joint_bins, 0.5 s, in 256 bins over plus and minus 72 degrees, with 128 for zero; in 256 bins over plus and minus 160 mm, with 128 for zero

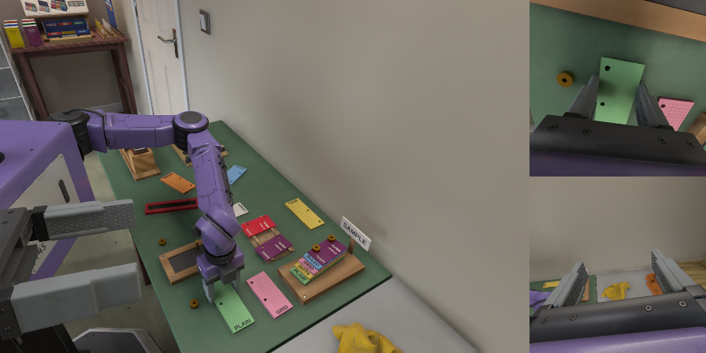R joints 115 100 117 134 78 56 0, 427 -296 489, 93 36 -7, 36 -91 20, 94. L joints 87 20 84 95 56 100 168, 463 1 14, 0 0 -100, 84 55 0, 53. Torso joints 666. Base. Camera 541 -493 708, 1 81 -59, 100 1 4

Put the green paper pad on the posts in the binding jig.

128 128 128 128 128 128 128 255 131 129 129 130 130 130 124 138 128 128 128 128
